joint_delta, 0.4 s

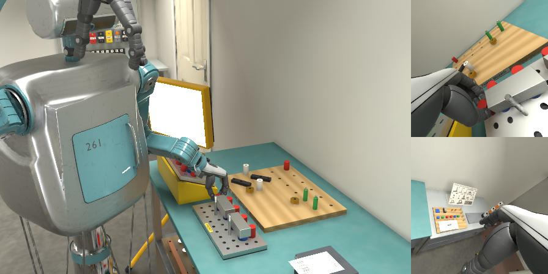R joints 126 40 -61 77 81 -115 34, 452 -281 661, 0 0 -100, 100 0 0, 96, tips 15 -12 123, 21 106 124, 4 106 125. L joints -30 18 -2 135 -24 -91 77, 238 364 54, 3 3 -100, -41 -91 -4, 14, tips 15 -32 124, 24 -61 125, 6 -61 125. Torso joints 442. Base. Camera 896 -704 767, -51 78 -37, 84 54 -2

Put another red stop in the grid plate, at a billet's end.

R500499500500500500500500 L501502506499507498496487t502476491i498512496m500512495 B500500500
